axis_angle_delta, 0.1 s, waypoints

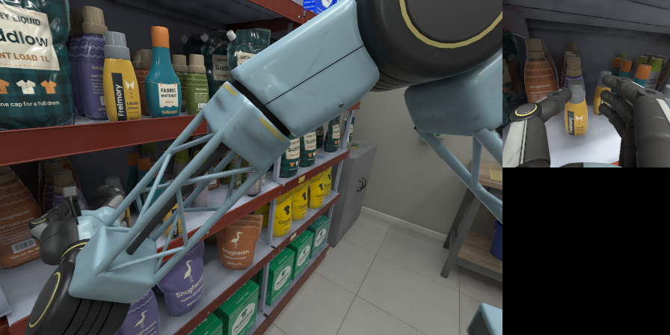R 932 186 165, 89 -46 -5, -46 -89 -1, 51, tips 0 -39 176, 30 36 178, 0 36 178, -30 37 178. Base. Camera 418 406 444, 44 -83 -35, -87 -49 6

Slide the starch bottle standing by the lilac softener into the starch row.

position: 0.1 0.0 0.0; gripper: 5.2; thumb: 0.0 0.0 0.1; index: 0.0 -0.1 0.0; middle: 0.0 0.1 0.0; ring: 0.0 0.0 0.0
base: -0.1 0.0 0.0
